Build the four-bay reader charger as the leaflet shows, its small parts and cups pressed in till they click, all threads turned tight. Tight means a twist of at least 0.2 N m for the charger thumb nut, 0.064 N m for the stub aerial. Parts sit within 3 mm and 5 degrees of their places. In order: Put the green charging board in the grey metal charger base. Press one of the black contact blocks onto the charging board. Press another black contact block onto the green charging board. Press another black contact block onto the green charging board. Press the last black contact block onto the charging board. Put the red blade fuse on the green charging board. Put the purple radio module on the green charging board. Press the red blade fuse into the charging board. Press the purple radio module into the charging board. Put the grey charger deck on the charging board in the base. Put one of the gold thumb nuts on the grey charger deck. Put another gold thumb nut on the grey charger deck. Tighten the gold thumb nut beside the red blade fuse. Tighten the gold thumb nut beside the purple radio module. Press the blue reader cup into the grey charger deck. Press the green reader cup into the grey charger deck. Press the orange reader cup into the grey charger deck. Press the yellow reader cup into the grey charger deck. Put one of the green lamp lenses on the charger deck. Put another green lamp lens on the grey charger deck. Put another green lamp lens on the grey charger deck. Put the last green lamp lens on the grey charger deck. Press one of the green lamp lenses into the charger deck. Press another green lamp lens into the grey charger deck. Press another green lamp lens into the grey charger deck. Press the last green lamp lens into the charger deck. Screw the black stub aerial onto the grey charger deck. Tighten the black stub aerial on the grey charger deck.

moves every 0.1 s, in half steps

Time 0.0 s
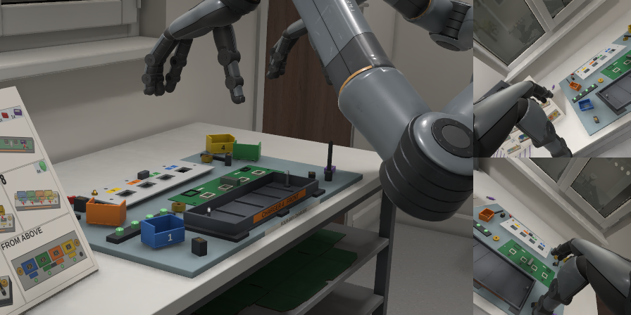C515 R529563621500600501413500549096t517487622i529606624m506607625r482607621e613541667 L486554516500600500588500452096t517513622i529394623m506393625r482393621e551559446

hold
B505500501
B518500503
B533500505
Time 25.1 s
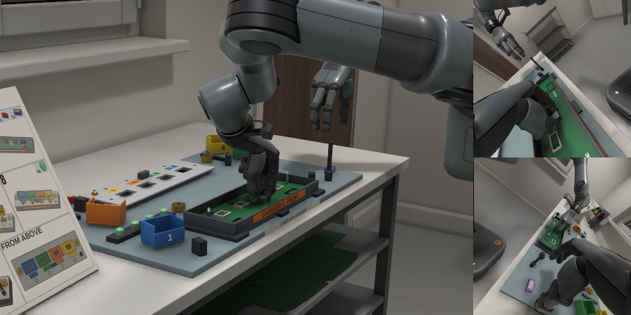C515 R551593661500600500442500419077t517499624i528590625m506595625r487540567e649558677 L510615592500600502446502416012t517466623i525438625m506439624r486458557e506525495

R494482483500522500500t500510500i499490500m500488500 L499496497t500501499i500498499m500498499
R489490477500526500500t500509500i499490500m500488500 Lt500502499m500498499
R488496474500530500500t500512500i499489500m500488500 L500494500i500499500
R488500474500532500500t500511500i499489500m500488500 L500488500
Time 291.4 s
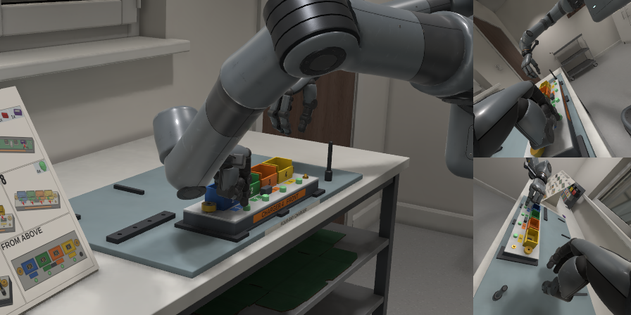C515 R530595651499600500417500445026t517526623i525568625m506568624r487540567e633526680 L501609566520593530462535415000t524456581i523455623m506456575r487460567e518527470

L500544500
Li500497501
Li500497501
Li500497501
hold
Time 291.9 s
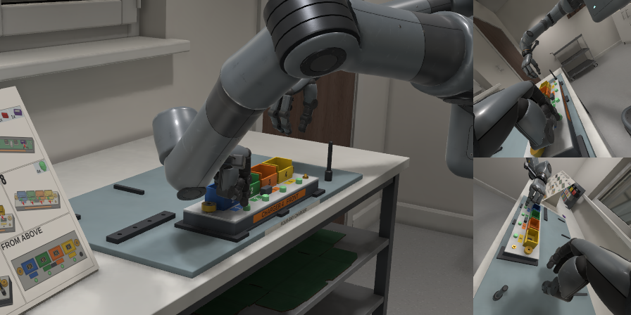C515 R530595651499600500417499445026t517526623i525568625m506568624r487540567e633526680 L501609566520593530462536415000t524456581i523454623m506456575r487460567e518527470

Li500497501
Li500496501
L500542500
L500532500i500495501
L501522498i501493502
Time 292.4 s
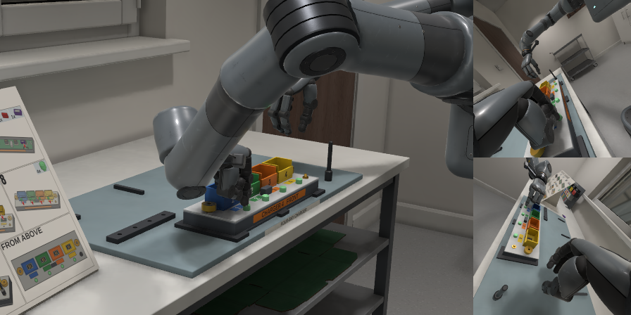C515 R530595651499600500417500445026t517526623i525568625m506568624r487540567e633526680 L501609566520593529462535415000t524456581i523453623m506456575r487460567e518527470

L501510498i501492503
L500498500i500498501
L501492503i500502500
L503486503i500502500
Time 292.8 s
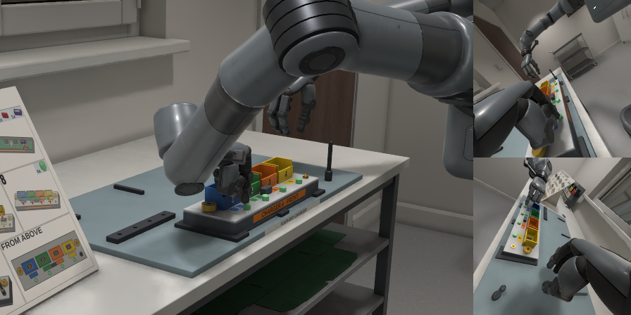C515 R529595651500600500417500445026t517526623i525568625m506568624r487540567e633526680 L501608566520594528462534414000t524456581i524452624m506456575r487460567e519526470

L503482503500498500500i500502500
L501484503
hold
L500500500
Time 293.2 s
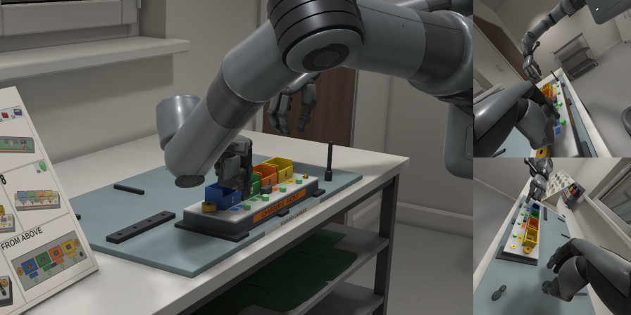C515 R529595651500600500417500445026t517526623i525568625m506568624r487540567e633526679 L502605567520594529462534414000t524456581i524452624m506456575r487460567e519525469

hold
hold
L500502500
hold
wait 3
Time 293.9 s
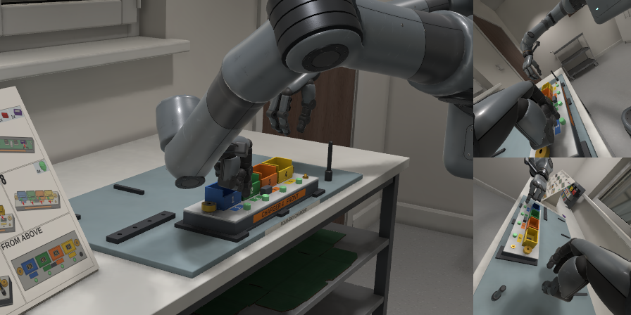C515 R529595651500600500417500445026t517526623i525568625m506568624r487540567e633526680 L502605566520594529463534414000t524456581i524452624m506456575r487460567e519525469

L501504498499500502500
L499510497
L499510497
L498506499
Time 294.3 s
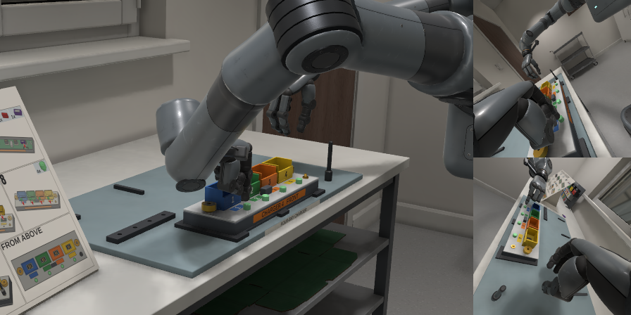C515 R529595651500600500417500445026t517526623i525568625m506568624r487540567e633526680 L501607566519594528462534414000t524456581i524452624m506456575r487460567e519526469

L500506500
L500508500
L500510500
L500510500
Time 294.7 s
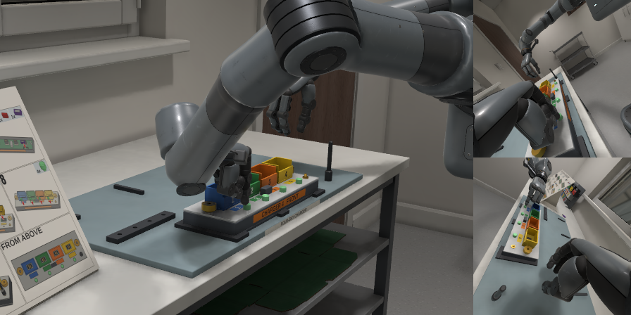C515 R529595651500600500417500445026t517526623i525568625m506568624r487540567e633526680 L501609566519594528462534414000t524456581i524452624m506456575r487460567e519526469

L502512501
L502514501
L500518500
L500522500i500501500
